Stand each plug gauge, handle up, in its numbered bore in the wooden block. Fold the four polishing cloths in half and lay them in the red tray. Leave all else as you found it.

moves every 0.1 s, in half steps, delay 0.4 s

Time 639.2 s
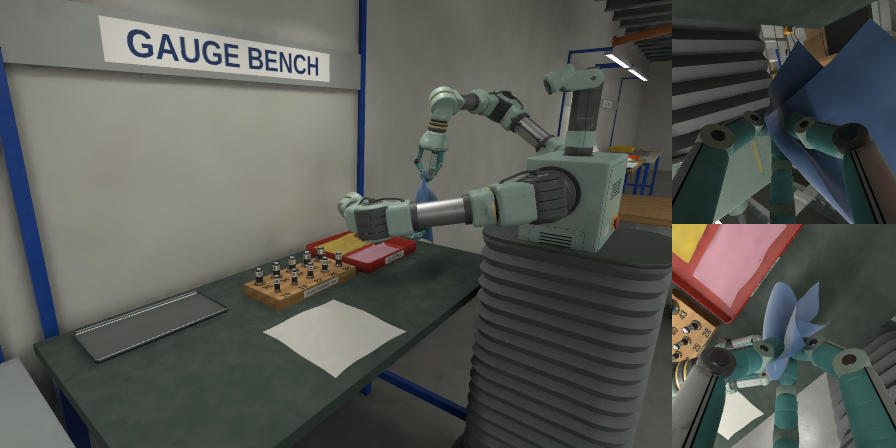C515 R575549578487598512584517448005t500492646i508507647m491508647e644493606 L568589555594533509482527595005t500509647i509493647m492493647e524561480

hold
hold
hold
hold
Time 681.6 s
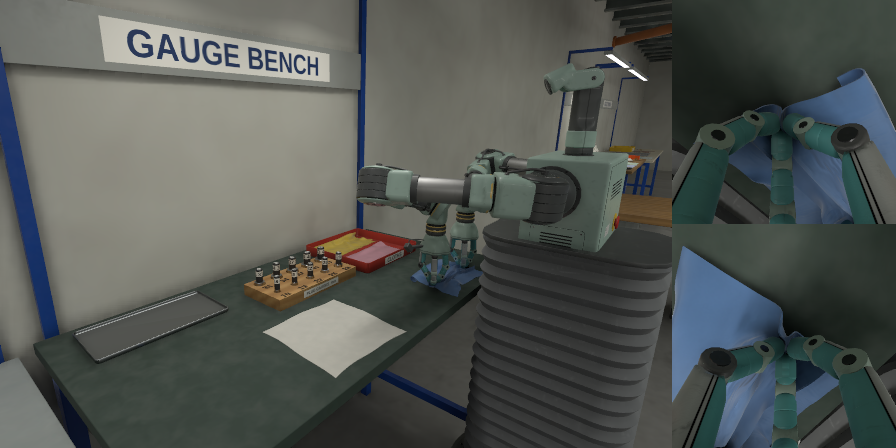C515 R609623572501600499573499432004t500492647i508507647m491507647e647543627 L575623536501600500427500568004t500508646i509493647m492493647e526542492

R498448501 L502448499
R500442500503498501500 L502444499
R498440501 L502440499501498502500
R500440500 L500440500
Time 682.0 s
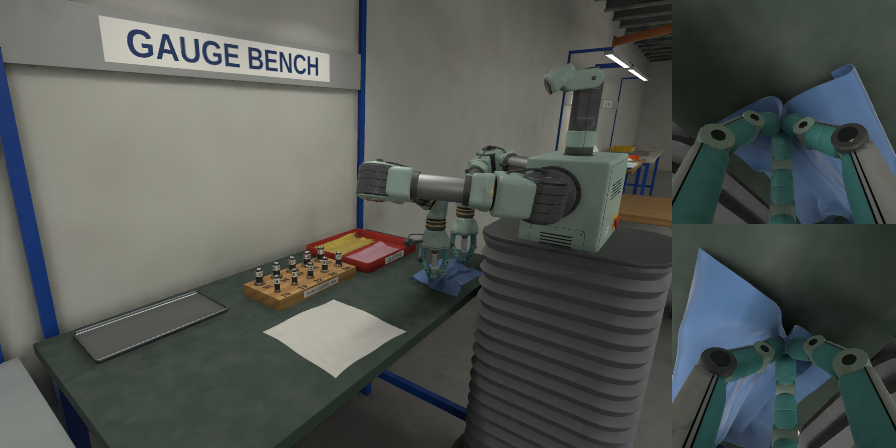C515 R609619572501600499573499432004t500492646i508507647m491507647e648540627 L574619536501600500427501568003t500508646i509493647m492493647e525539491

R498440501 L500440500
R497440502 L498440501
R493442507500498500500 L495442503500498500500
R488444510501498502500 L489444509
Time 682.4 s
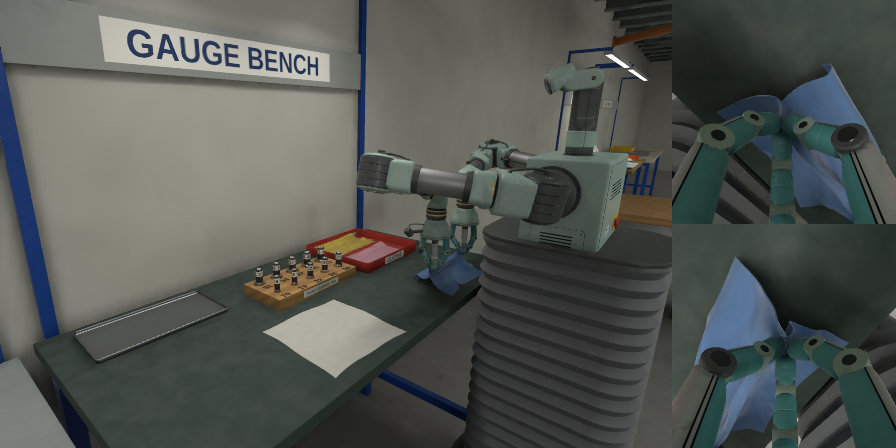C515 R608611573501600500574499432004t500492646i508507647m491507647e649534627 L574611536500600500427500568003t500508646i509493647m492493647e526533490

R480450518 L482448517501498502500
R474456522502500503500 L477454523502500503500
R470462527502500503500 L472460526
R467466529503500505500 L468466528502500503500
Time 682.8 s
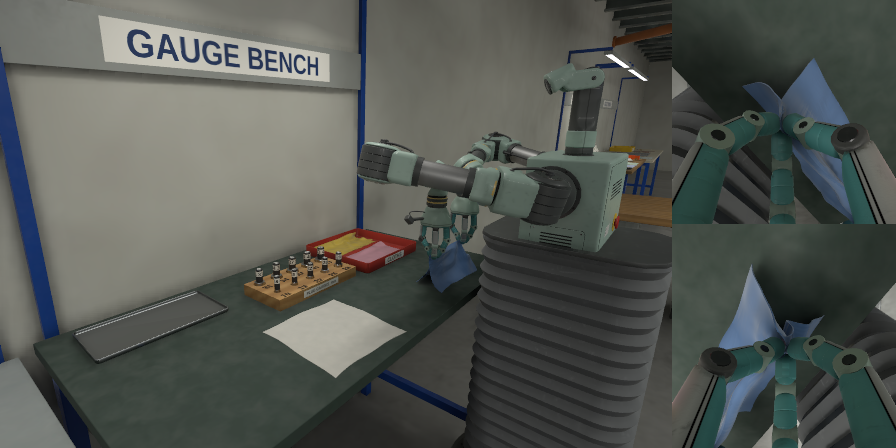C515 R607601573500600500574500433004t500492646i508507647m491507647e650528626 L574601537500600501426500567003t500508646i509493647m492493647e526527488

R466468532 L465468530502500503500e505476497
R465470530505500504500 L465468530505500504500e508474497
R467472529 L468472528505500504500e506478498
R470474524 L472474523e506486501
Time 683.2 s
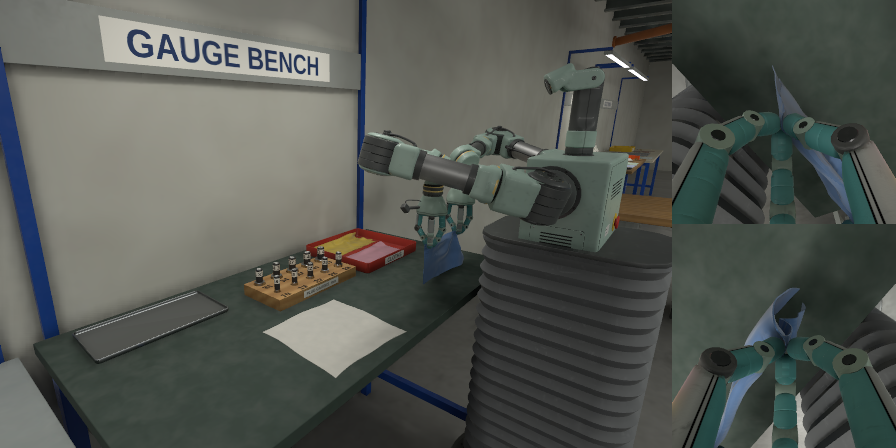C515 R603594577499600501574501433004t500492646i508507647m491507647e652523626 L570594540499600501426498567003t500508646i509493647m492493647e527522487

R479480519502500503500 L480480518502500503500
R486486512 L486486512
R494492506 L494492506
hold
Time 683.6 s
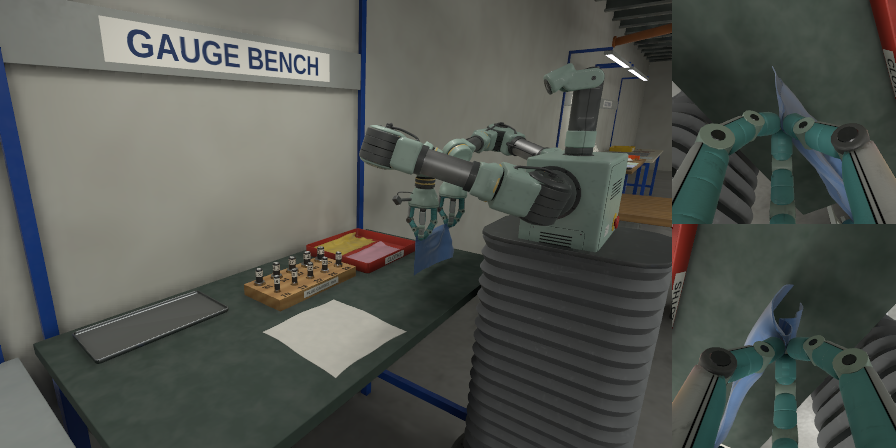C515 R598589582497600503574504433004t500492646i508507647m491507647e652520625 L564589545497600503426496567003t500508646i509493647m492493647e528518486

hold
hold
hold
hold
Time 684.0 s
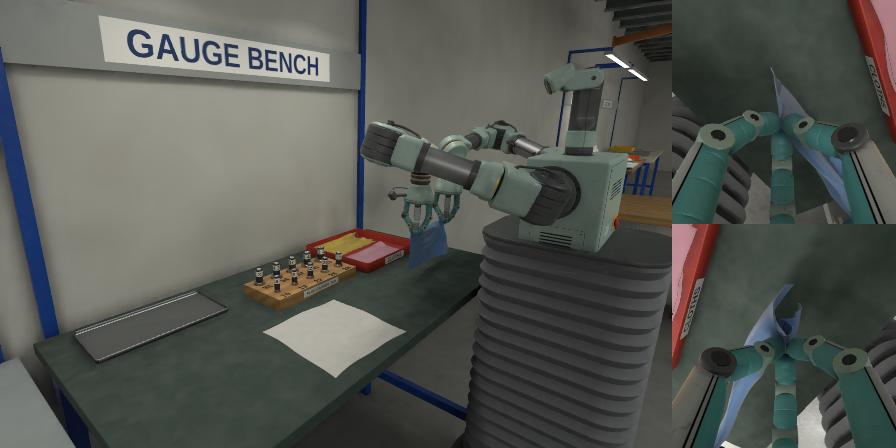C515 R595587584496600504574505433004t500492646i508507647m491507647e652518625 L561587548496600504426495567003t500508646i509493647m492493647e528516486

hold
hold
hold
hold
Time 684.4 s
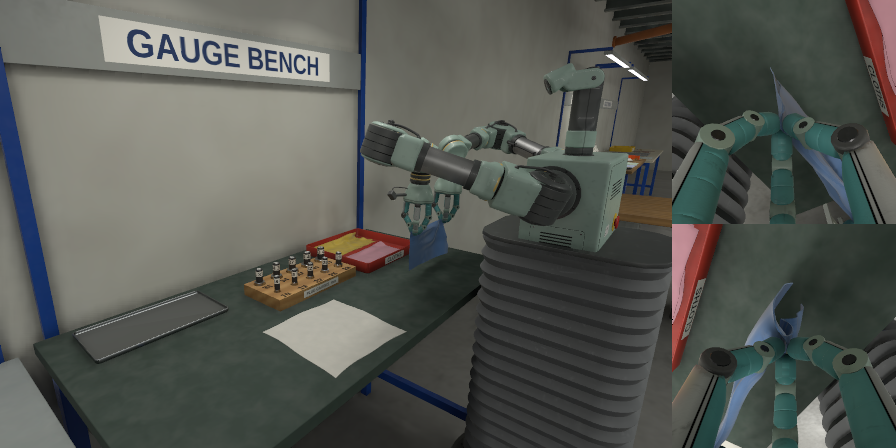C515 R594587585496600504574506433004t500492646i508507647m491507647e652518625 L561587548496600504426494567003t500508646i509493647m492493647e528516486

R497500502 L495500503
R489504509501500502500 L489502509501500502500
R477510520504500502500 L477508520502500503500
R467514529505500504500 L468514531506500506500
R459518536506500506500 L460518538506500506500
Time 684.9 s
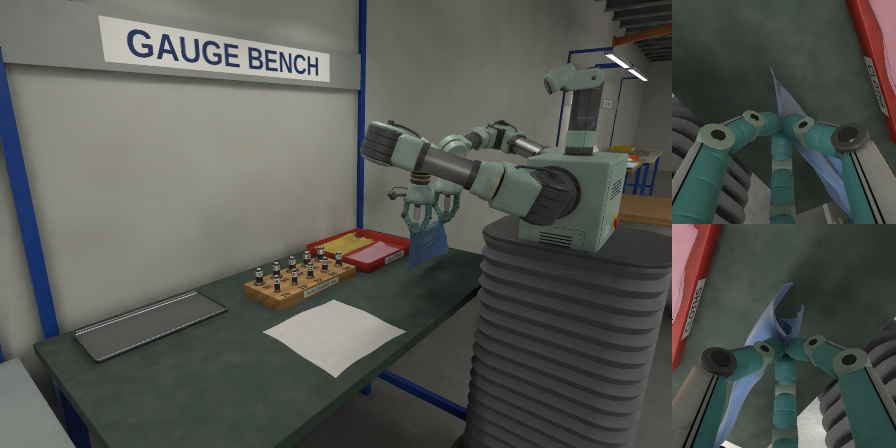C515 R594587585496600504574506433004t500492646i508507647m491507647e652518625 L561587548496600504426494567003t500508646i509493647m492493647e528516486

R457520540505500508500 L457520540506500506500
R455520541507500507500e486510497 L455520541506500506500
R455520541507500507500 L455520541507500507500
R454518540507500507500 L455518541507500507500
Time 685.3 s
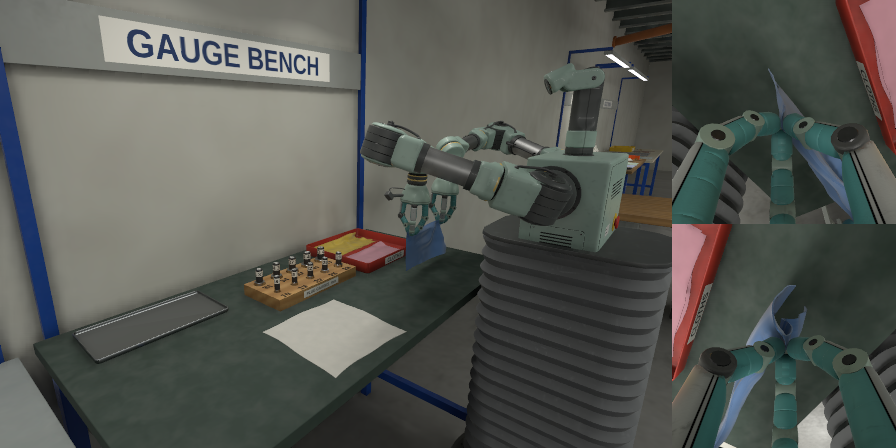C515 R591588587495600505574507433004t500492646i508507647m491507647e651519624 L558588551495600505426493567003t500508646i509493647m492493647e528517487

R457518540 L454518540505500508500
R459514536504500507500 L458516537505500508500
R463512534504500507500 L461512535504500507500
R464510533506500506500 L464510533506500506500
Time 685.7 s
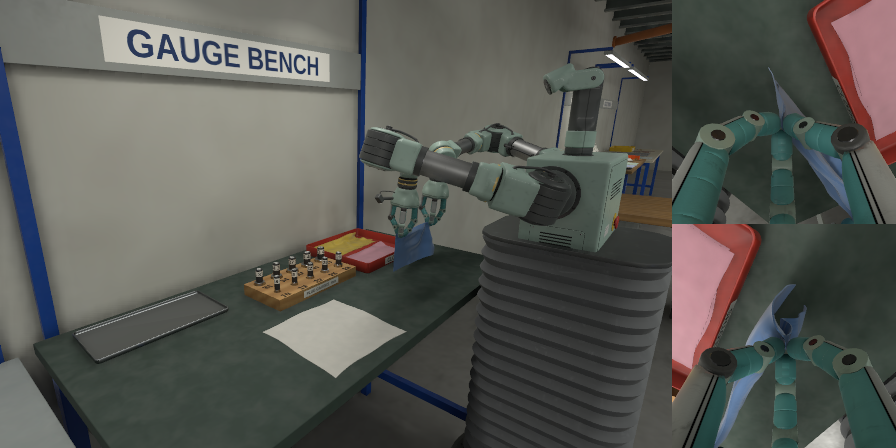C515 R584592594491599508574512434004t500492646i508507647m491507647e649521624 L551592558492599508426488567003t500508646i509493647m492493647e528520489

R466508532506500506500 L466508532506500506500
R466506532506500506500 L465506530506500506500
R465504530504500507500 L465504530506500506500
R466504532504500507500 L465502530506500506500
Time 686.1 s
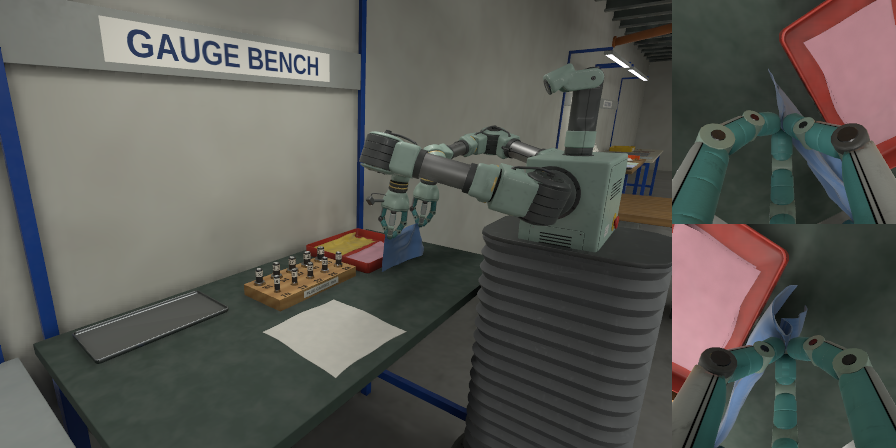C515 R576595601488599511573516434004t500492646i508507647m491507647e646523624 L543595564488599511427484566003t500508646i509493647m492493647e529522492

R466502532504500507500 L466502532506500506500
R468502531507500507500 L468502531504500507500
R467500529507500507500 L468502531505500508500
R467500529507500507500 L468500528507500507500
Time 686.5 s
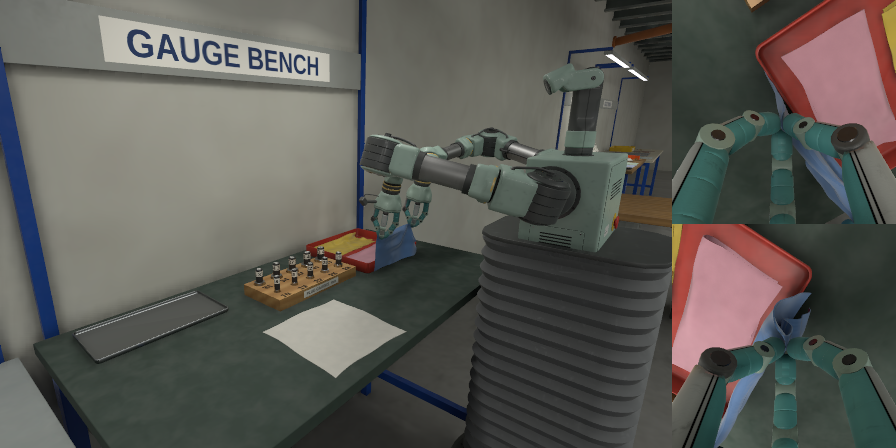C515 R571597606485598513573520434004t500492646i508507647m491507647e644525623 L537596569485598514427480566003t500508646i509493647m492493647e529524494

R467498529507500507500 L468498528507500507500
R468498528507500507500 L468498528507500507500
R468496528507500507500 L468498531507500507500
R469498530507500507500 L468498531507500507500
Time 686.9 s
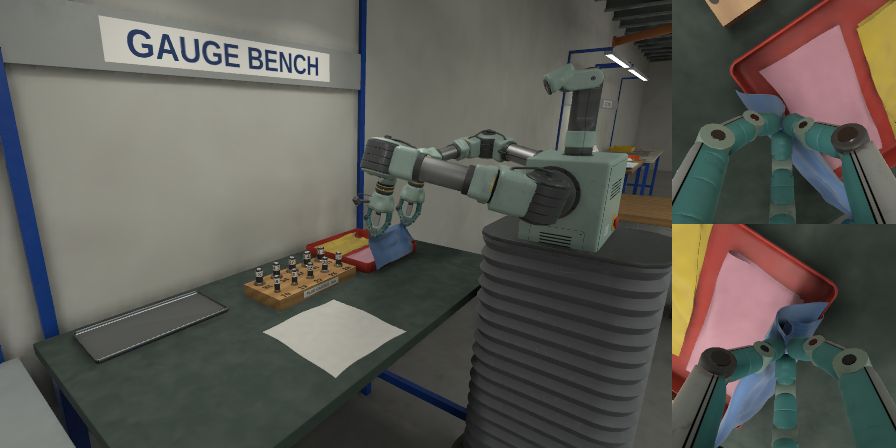C515 R565597611482597516572524435004t500492646i508507647m491507647e642526622 L532597575482597516428476565003t500508646i509493647m492493647e530526497

R469498530508500509500 L468498528507500507500
R469498530507500510500 L470498527507500507500
R470498527505500508500 L470498527507500507500
R472498526505500508500 L470498527507500507500
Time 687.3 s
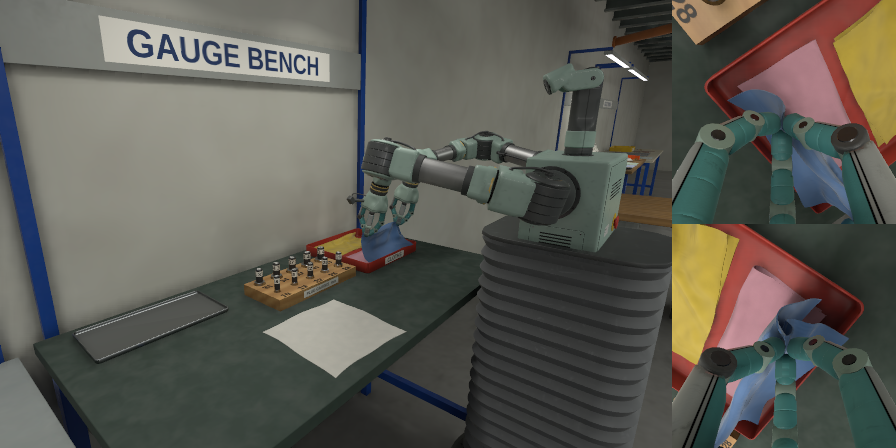C515 R559597616479596520571529436004t500492646i508507647m491507647e639527621 L526597580478596520429471564003t500508646i509493647m492493647e530527499

R472498526506500506500 L472498526505500508500
R472500526506500506500 L472500526505500508500
R472500526506500506500 L472500526505500508500
R473502525507500507500 L472502526507500507500
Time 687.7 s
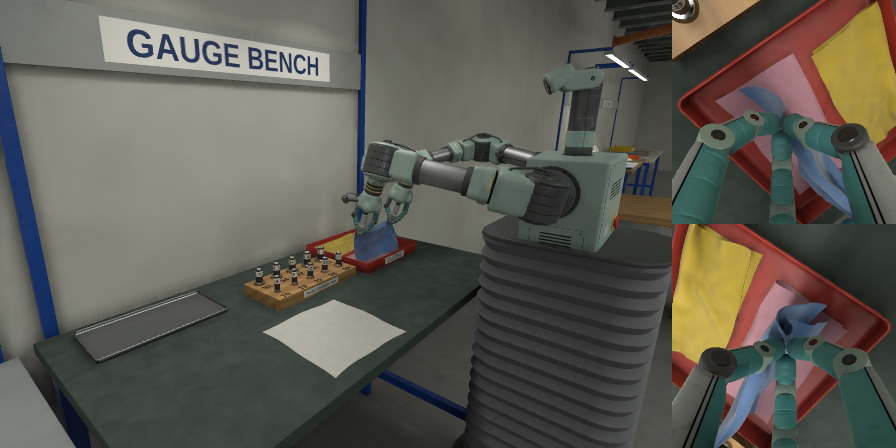C515 R554598622474594523570535437004t500492646i508507647m491507647e637529620 L520598585475594523430466563003t500508646i509493647m492493647e531529501

R473500525507500507500 L473500525507500507500
R474500522507500507500 L474500522506498506500
R474502522504500507500 L475502521506500506500
R477504523504500507500 L475504521506500506500
